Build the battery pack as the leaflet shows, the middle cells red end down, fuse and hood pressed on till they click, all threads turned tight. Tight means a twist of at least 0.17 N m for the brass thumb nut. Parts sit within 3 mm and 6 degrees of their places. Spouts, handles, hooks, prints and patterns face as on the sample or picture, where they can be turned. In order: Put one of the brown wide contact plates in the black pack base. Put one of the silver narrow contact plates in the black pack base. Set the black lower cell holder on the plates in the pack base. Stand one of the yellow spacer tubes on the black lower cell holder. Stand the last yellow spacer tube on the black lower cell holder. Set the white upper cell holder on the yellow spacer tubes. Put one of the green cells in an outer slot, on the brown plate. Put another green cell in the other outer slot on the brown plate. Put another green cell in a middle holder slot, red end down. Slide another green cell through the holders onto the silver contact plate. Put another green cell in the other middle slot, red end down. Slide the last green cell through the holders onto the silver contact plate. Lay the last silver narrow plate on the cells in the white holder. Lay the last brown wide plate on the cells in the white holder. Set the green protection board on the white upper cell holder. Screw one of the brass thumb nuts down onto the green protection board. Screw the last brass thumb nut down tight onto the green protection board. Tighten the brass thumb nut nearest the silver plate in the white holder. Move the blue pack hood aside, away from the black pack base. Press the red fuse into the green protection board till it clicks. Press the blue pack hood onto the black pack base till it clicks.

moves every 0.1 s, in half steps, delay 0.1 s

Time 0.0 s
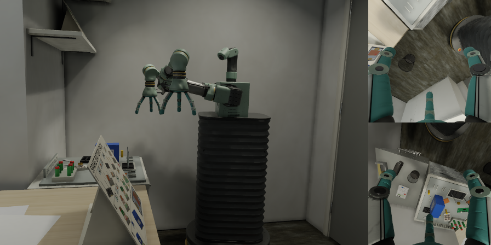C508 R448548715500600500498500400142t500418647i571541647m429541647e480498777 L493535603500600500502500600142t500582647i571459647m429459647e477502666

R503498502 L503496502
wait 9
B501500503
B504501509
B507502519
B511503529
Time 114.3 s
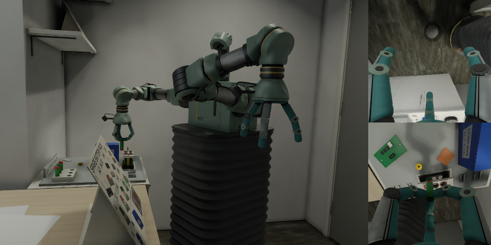C508 R422580641500600500548500588013t500486631i514507631m488507631e450519706 L552535445500600500441500581142t500582647i571459647m429459647e502502485

R512516514
R505510504501500498500
hold
R503502500
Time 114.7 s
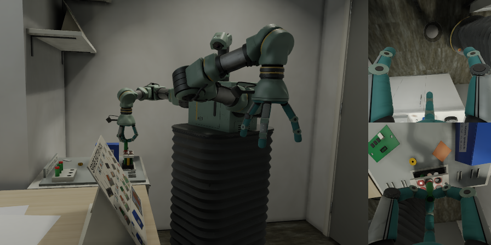C508 R425583645500600500547500588013t500486631i514507631m488507631e454519708 L552535445500600500441500581142t500582647i571459647m429459647e502502485

R503500500500500500500
hold
hold
hold
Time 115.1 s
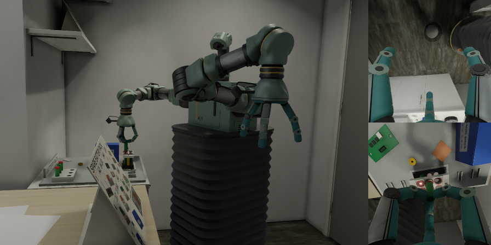C508 R425583645500600500547500588013t500486631i514507631m488507631e454519708 L552535445500600500441500581142t500582647i571459647m429459647e502502485

R503498500
R504500498
R504504498502500501500
R504506498
R503508500
R503508500
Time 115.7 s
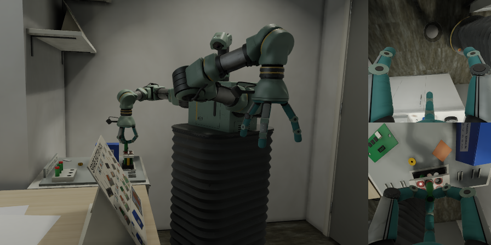C508 R425584644500600501547499588013t500486631i514507631m488507631e453519708 L552535445500600500441500581142t500582647i571459647m429459647e502502485

hold
R503502500
hold
hold
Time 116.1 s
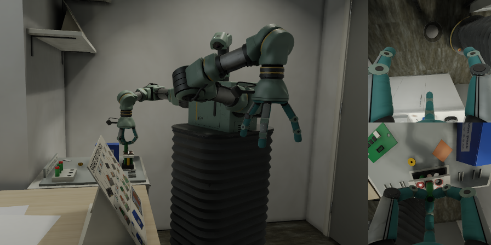C508 R425586644500600501547499588013t500486631i514507631m488507631e453519708 L552535445500600500441500581142t500582647i571459647m429459647e502502485

hold
R503510500
R503524500
R503540500
R503546500
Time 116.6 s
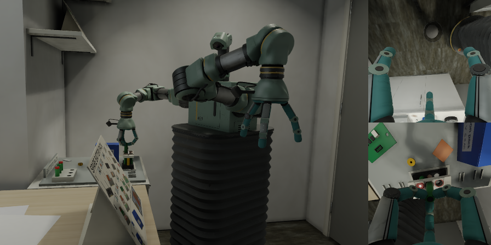C508 R425588644500600501547499588013t500486631i514507631m488507631e453519708 L552535445500600500441500581142t500582647i571459647m429459647e502502485

R503544500
R503536500500500500500
R503522500t500508495i486493489m513492490
hold
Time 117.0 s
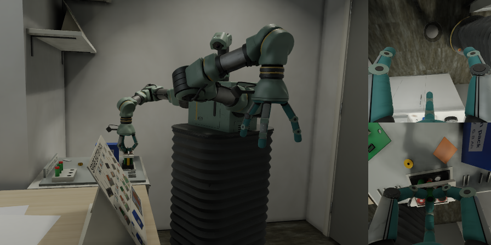C508 R425595644500600501547499588013t500486631i514507631m488507631e452520707 L552535445500600500441500581142t500582647i571459647m429459647e502502485

hold
Rt500506497i489495493m510494493
R503498500t500502499i496498498m504498498
Rt500499500i501500500m499500500
Rt500498500i502501500m498501500
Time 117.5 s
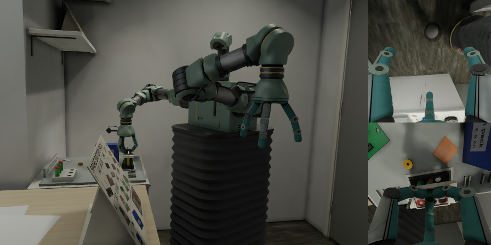C508 R425596644500600501547499588013t500486632i513507631m487507632e451520707 L552535445500600500441500581142t500582647i571459647m429459647e502502485

hold
Rt500499499
hold
Rt500498500m499501500
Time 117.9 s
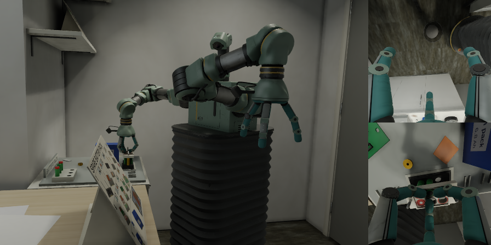C508 R425596644500600501547499588017t500484631i515508631m486508632e451520707 L552535445500600500441500581142t500582647i571459647m429459647e502502485

Rt500498501i500501501m499501501
Rm499501501
Rt500499501i501501501
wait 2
R490482493500502500500t500497500i502501500m497502500
R473470483500506500500
R442468464500510500500i502501500
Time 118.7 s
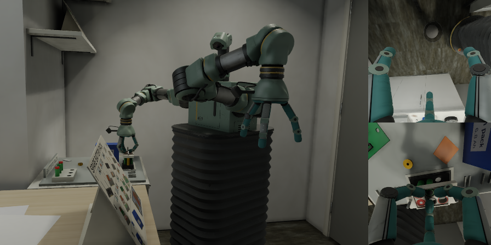C508 R424595644500600501547499588023t500480632i517510632m483510633e450520706 L552535445500600500441500581142t500582647i571459647m429459647e502502485

R411478446500516500500
R385488430500520500500
R370492421499522502500e404516404
R363492416499524502500e406510392
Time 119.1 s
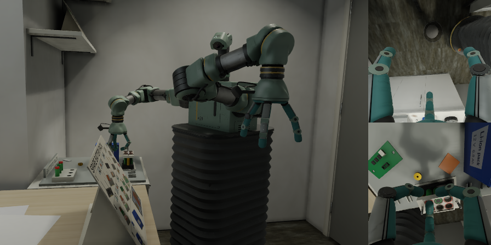C508 R410592636501600501554499584026t500479632i518510632m482511633e439523696 L552535445500600500441500581142t500582647i571459647m429459647e502502485

R362492415499524502500
R362492415500524503500
R362492415500524503500
R362492415500524503500
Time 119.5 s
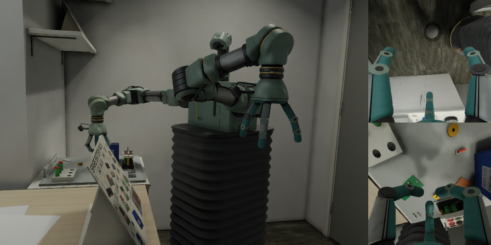C508 R388592622501600501565499576026t500479632i518510632m482511633e425524678 L552535445500600500441500581142t500582647i571459647m429459647e502502485

R363492416499524502500
R373494423499522502500
R389498432499520502500
R415508447500514503500
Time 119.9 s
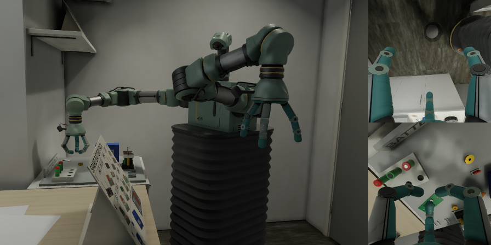C508 R366591609501600500574499567026t500479632i518510632m482511633e416525655 L552535445500600500441500581142t500582647i571459647m429459647e502502485

R442516464500510503500
R469520482
R488516493
R498510499
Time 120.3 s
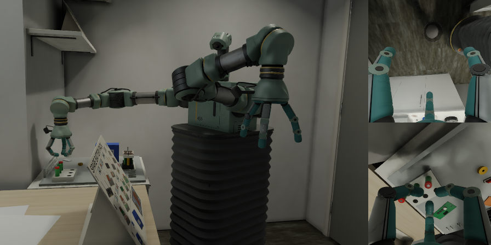C508 R356593604501600500578499563026t500479632i518510632m482511633e414526644 L552535445500600500441500581142t500582647i571459647m429459647e502502485

R502506501
hold
hold
hold
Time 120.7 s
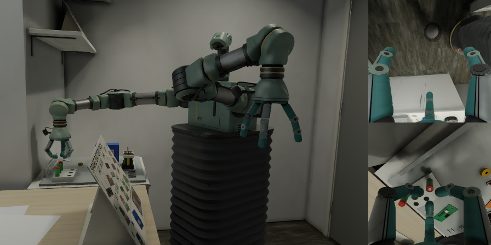C508 R356595603500600500578500563026t500479632i518510632m482511633e414527643 L552535445500600500441500581142t500582647i571459647m429459647e502502485

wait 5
R504496501
hold
hold
hold
R503512502
R503528502
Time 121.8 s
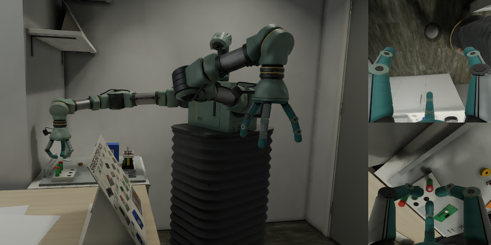C508 R356595603500600500578500563026t500479632i518510632m482511633e414527643 L552535445500600500441500581142t500582647i571459647m429459647e502502485

R503540502
R502538501499500502500t500505500i496498500m504498500
R503524500
R503512500t500505500i496498500m504498500
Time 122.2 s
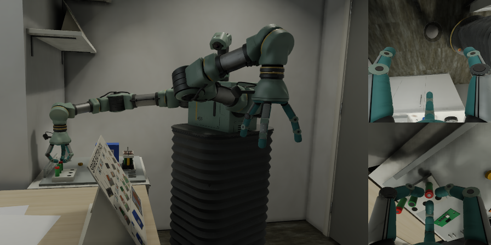C508 R355601604500600500578500563022t500481632i517510633m483510633e414530642 L552535445500600500441500581142t500582647i571459647m429459647e502502485

Rt500504500i496497500m504497500
Ri496497500m504497500
Rt500500499i498499498m502499498
Rt500504496i492496494m508496494
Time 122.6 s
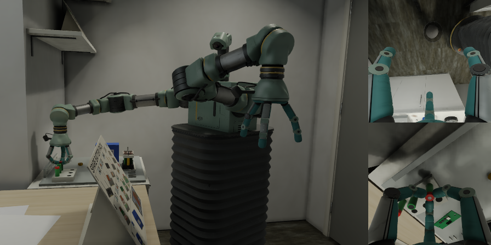C508 R356602604500600500578500563015t500484633i514508633m486508633e414531642 L552535445500600500441500581142t500582647i571459647m429459647e502502485

Rt500509493i487493489m513493489
Rt500510494i486492490m514492490
hold
R504496501
R504488501i487493490m513493490
R504474501
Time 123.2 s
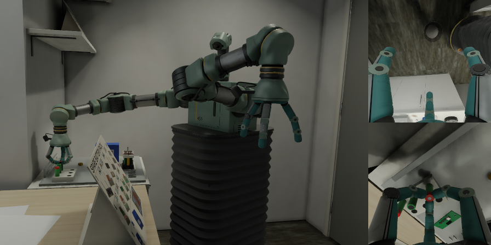C508 R356602604500600500578500563013t500485631i513507632m488507632e414531643 L552535445500600500441500581142t500582647i571459647m429459647e502502485

R503458500
R504448501
R509440504
R517430510500498500500
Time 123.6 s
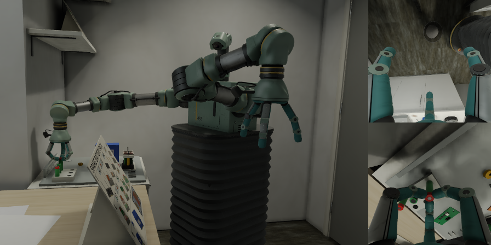C508 R356597604500600500578501563013t500485631i513507632m488507632e414529643 L552535445500600500441500581142t500582647i571459647m429459647e502502485

R540430527500492500500
R567442547500484500500
R597458570500476500500
R623472586501470498500
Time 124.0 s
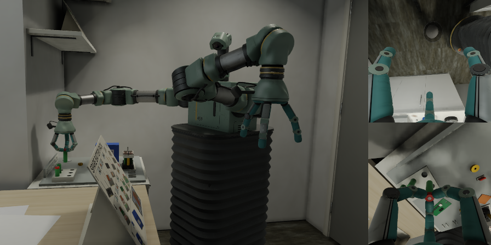C508 R362587608499600500575501567013t500485631i513507632m488507632e415523652 L552535445500600500441500581142t500582647i571459647m429459647e502502485

R638476595501466498500
R646478599501466498500
R648478600500466497500
R648478600500466497500
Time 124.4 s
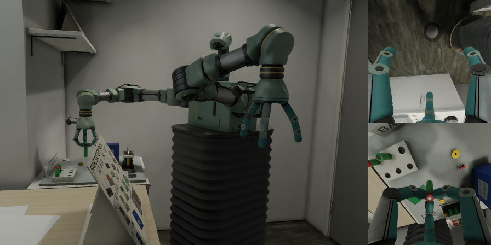C508 R382584623499600500562500579013t500485631i513507632m488507632e424521676 L552535445500600500441500581142t500582647i571459647m429459647e502502485

R646478599500464497500
R646478599501464498500
R638480595500466500500
R629482588500468500500
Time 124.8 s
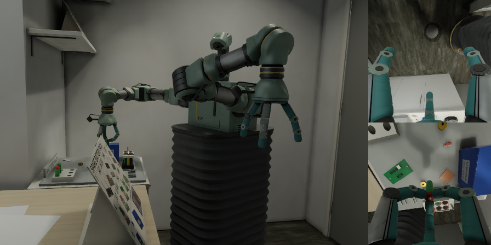C508 R405581638499600500546500589013t500485631i513507632m488507632e439520697 L552535445500600500441500581142t500582647i571459647m429459647e502502485

R608492573501474498500
R582504554501480498500
R552514534501488498500
R527516517
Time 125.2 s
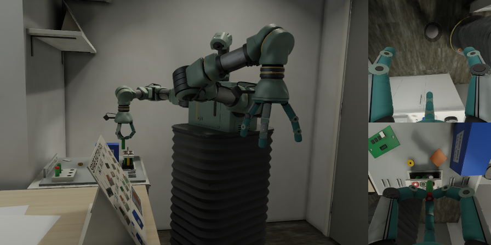C508 R422580649499600500533500595013t500485631i513507632m488507632e456520710 L552535445500600500441500581142t500582647i571459647m429459647e502502485

R512514507
R504508501
R503504500
hold
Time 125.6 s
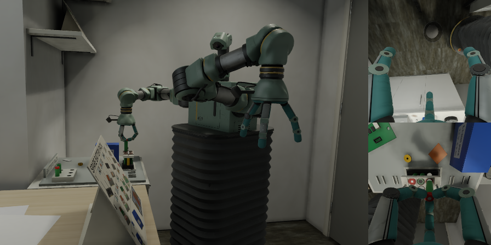C508 R424583651500600500531500595013t500485631i513507632m488507632e459520712 L552535445500600500441500581142t500582647i571459647m429459647e502502485

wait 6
R501496498
hold
hold
Ri487492490m513492490
hold
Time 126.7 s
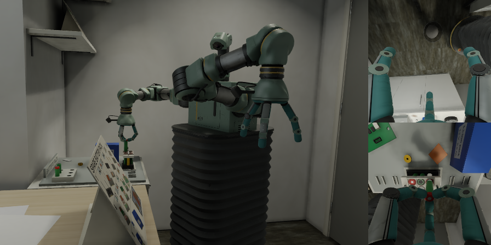C508 R423583651500600500531500595013t500485631i513507632m488507632e459520712 L552535445500600500441500581142t500582647i571459647m429459647e502502485

hold
R503498500
R503502500
R503504500
R503506500
R503506500
R503506500
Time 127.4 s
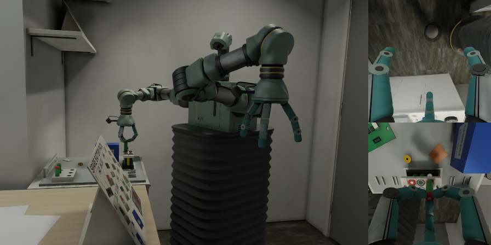C508 R423584651500600500531500595013t500485631i513507632m488507632e459520711 L552535445500600500441500581142t500582647i571459647m429459647e502502485

R503506500
hold
hold
hold
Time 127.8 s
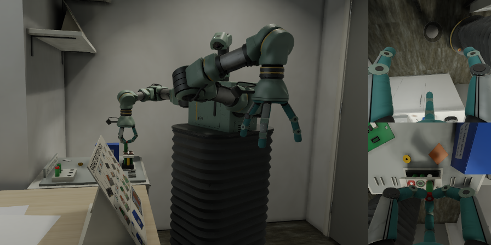C508 R423585650500600500531500595013t500485631i513507632m488507632e458520711 L552535445500600500441500581142t500582647i571459647m429459647e502502485

hold
R503510500
R503524500
R503538500
R503544500
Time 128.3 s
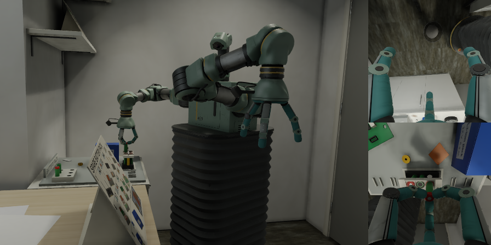C508 R423587650500600500531500595013t500485631i513507632m488507632e458520711 L552535445500600500441500581142t500582647i571459647m429459647e502502485

R503544500
R504538501
R503524500
R503512500
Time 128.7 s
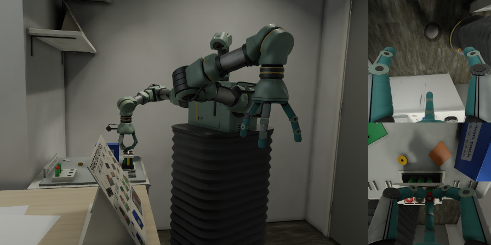C508 R423595650500600500531500595013t500485631i513507632m488507632e457520711 L552535445500600500441500581142t500582647i571459647m429459647e502502485

R503504500
Rt500507496i490493493m510494493
Rt500502499i496498498m504498498
R503498500t500499500i501500500m499500500
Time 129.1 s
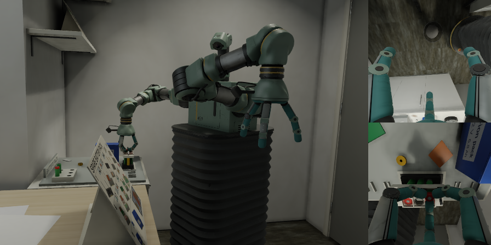C508 R423596650500600500531500595013t500485631i513507632m488507632e457520710 L552535445500600500441500581142t500582647i571459647m429459647e502502485

Rt500498500i502501500m498501500
Rt500498500
hold
hold
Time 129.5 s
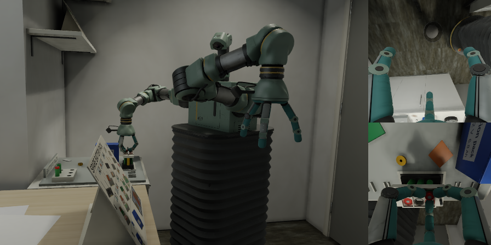C508 R423596650500600500531500595018t500483632i515508632m486508632e457520710 L552535445500600500441500581142t500582647i571459647m429459647e502502485

Ri501501500m499501500
Rt500499500
Rt500499501
Rm499501501
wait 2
R490482490500502500500t500497500i503502501m497501500
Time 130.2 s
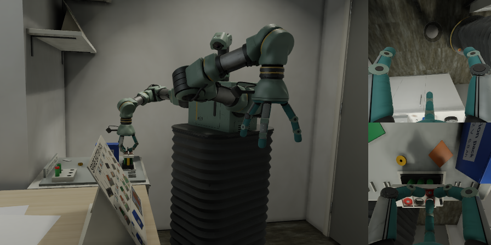C508 R423596650500600500531500595020t500481633i516509632m484509633e457520710 L552535445500600500441500581142t500582647i571459647m429459647e502502485

R473470475500506500500
R442468447500514500500t500498500m498501500
R414478421500522500500
R391488399500530500500
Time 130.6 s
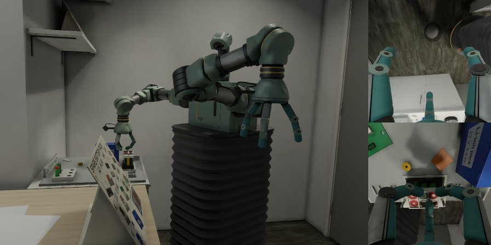C508 R418593646500600500535500594026t500479633i518510633m482510633e453520708 L552535445500600500441500581142t500582647i571459647m429459647e502502485

R378492387500532500500e380502383 Le500500500
R374492381499534502500
R372490380499534502500
R372490380500534503500
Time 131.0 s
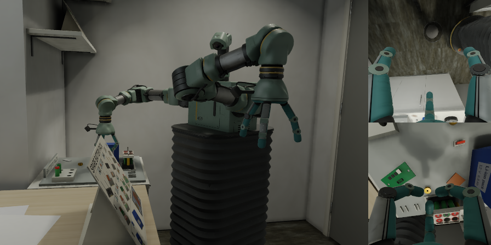C508 R399592629501600500551500586026t500479633i518510633m482510633e435521692 L552535445500600500441500581142t500582647i571459647m429459647e502502485

R372492380499534502500
R371494379500534503500
R371494382499532502500
R381494389500530503500
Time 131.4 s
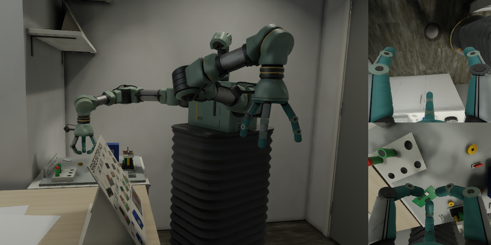C508 R378591610500600500566500575026t500479633i518510633m482510633e421522670 L552535445500600500441500581142t500582647i571459647m429459647e502502485

R394496401499528502500
R419506425500522503500
R444518448500516503500
R470522473
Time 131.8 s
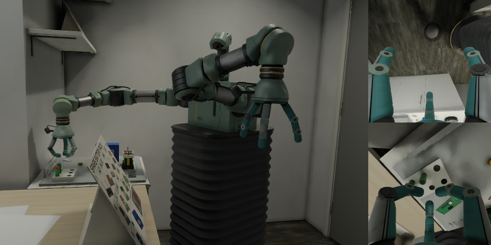C508 R361592595501600500576500565026t500479633i518510633m482510633e414523644 L552535445500600500441500581142t500582647i571459647m429459647e502502485

R488518489
R497510498
R502506501
R502502501500500500500
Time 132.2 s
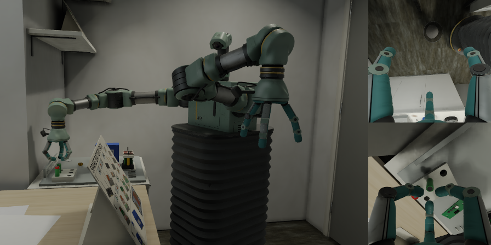C508 R358595592500600500578500563026t500479633i518510633m482510633e413525636 L552535445500600500441500581142t500582647i571459647m429459647e502502485

hold
hold
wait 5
R505496504
hold
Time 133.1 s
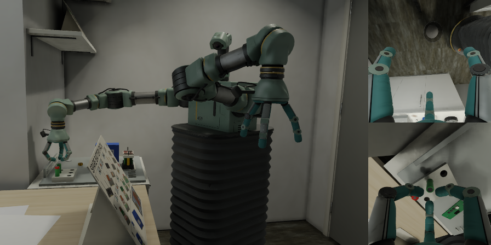C508 R358595592500600500578500563026t500479633i518510633m482510633e413525636 L552535445500600500441500581142t500582647i571459647m429459647e502502485

hold
hold
hold
R503516502
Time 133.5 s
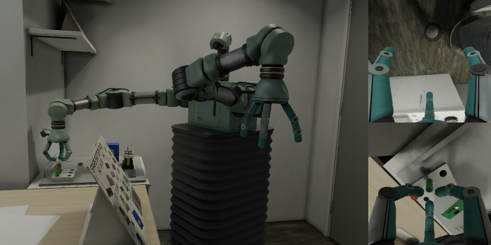C508 R358595593500600500578500563026t500479633i518510633m482510633e413525636 L552535445500600500441500581142t500582647i571459647m429459647e502502485

R503532502
R505542504
R503538502t500505500i496498500m504498500
R504524501t500506500i495497500m505498500
